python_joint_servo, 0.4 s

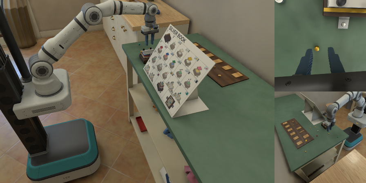R joints -10 50 51 -1 80 93, 750 114 907, 0 -2 -100, -99 -12 0, 30. Torso joints 359. Base. Camera 291 -1033 1506, 23 73 -64, 95 -31 -1
arm.servo_j([-0.168, 0.865, 0.884, -0.015, 1.396, 1.622])
arm.gripper.move(0.030)
torso.move(0.359)
base.move(0.000, 0.000, 0.000)

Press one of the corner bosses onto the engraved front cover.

arm.servo_j([-0.174, 0.899, 0.875, -0.010, 1.362, 1.741])
